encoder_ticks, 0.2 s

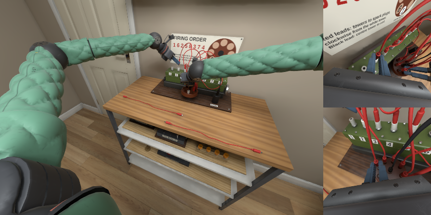R joints 112 17 -113 105 54 -48 80, 821 177 958, 65 38 -66, 51 -86 1, 10. L joints 105 55 -100 93 111 -44 -18, 931 274 1035, 49 -58 -66, -76 -65 1, 10. Torso joints 535. Base. Camera 142 39 1305, 70 32 -64, 41 -91 0
3317,2238,763,3244,2659,1506,2959,10,3239,2675,908,3110,3315,1552,1848,10,535,0,0,2048

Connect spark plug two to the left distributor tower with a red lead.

3311,2242,765,3246,2646,1507,2968,0,3237,2675,907,3112,3310,1557,1849,0,535,0,0,2048
